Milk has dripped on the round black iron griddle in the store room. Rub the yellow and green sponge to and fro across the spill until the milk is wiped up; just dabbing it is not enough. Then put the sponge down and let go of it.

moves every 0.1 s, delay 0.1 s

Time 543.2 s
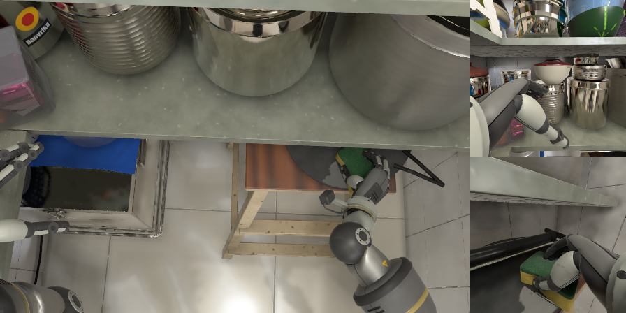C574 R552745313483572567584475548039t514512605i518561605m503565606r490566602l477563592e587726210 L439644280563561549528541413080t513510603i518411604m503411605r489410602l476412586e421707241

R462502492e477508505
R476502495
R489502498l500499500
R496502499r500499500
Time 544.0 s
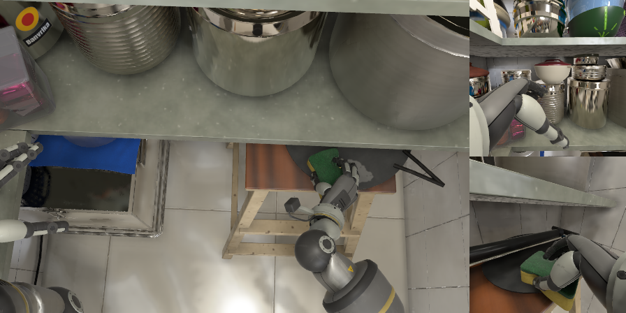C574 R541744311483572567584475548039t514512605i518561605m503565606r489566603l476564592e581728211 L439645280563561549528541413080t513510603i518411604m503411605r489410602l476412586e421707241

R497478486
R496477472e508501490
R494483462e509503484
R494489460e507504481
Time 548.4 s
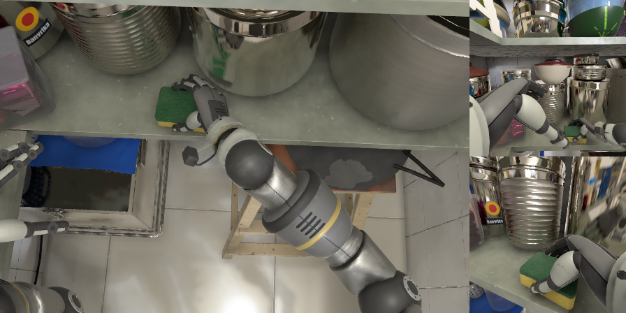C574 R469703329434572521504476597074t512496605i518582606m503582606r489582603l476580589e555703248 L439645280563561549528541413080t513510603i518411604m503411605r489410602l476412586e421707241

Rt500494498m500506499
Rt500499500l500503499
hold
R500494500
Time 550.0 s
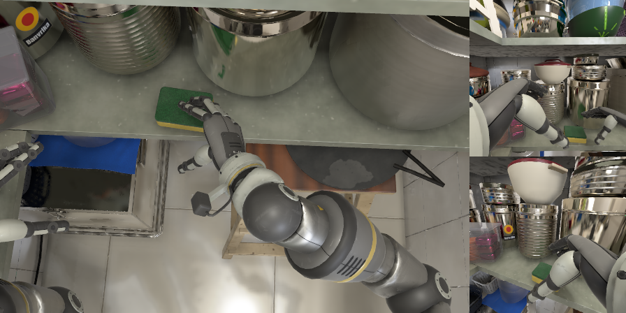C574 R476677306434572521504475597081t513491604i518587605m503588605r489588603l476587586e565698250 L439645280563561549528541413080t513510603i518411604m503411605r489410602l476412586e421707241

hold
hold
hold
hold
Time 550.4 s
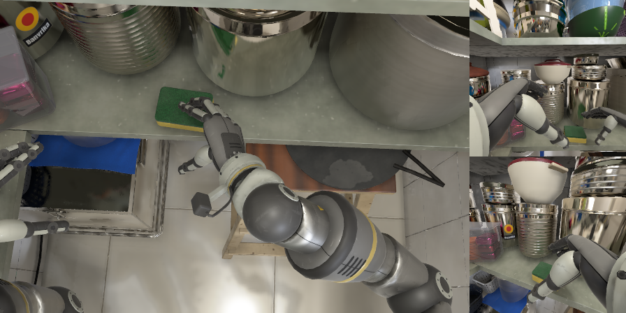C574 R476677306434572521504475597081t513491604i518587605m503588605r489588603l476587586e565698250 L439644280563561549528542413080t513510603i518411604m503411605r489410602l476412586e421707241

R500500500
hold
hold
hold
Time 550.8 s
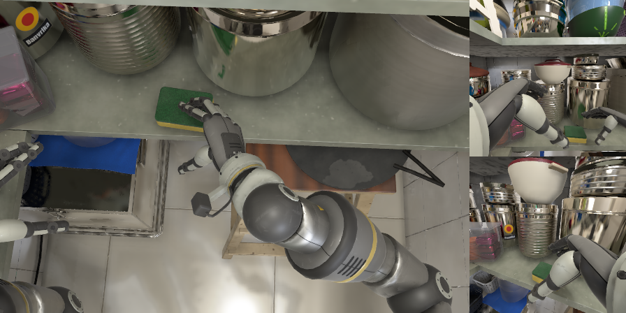C574 R476677306434572521504475597081t513491604i518587605m503588605r489588603l476587586e565698250 L439644280563561549528542413080t513510603i518411604m503411605r489410602l476412586e421707241

hold
hold
hold
hold
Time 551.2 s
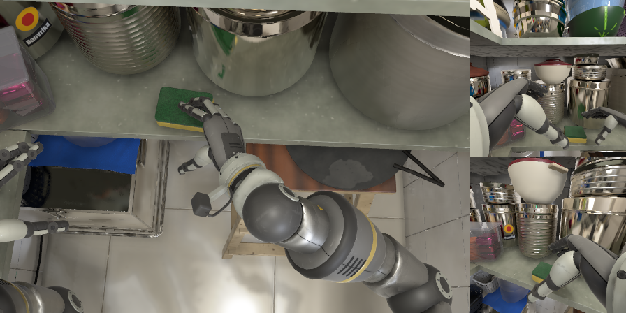C574 R476677306434572521504475597081t513491604i518587605m503588605r489588603l476587586e565698250 L439644280563561549528541413080t513510603i518411604m503411605r489410602l476412586e421707241

hold
hold
hold
hold
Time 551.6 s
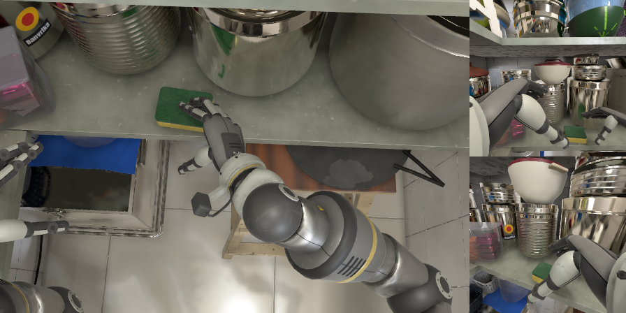C574 R476677306434572521504475597081t513491604i518587605m503588605r489588603l476587586e565698250 L439644280563561549528541413080t513510603i518411604m503411605r489410602l476412586e421707241

done
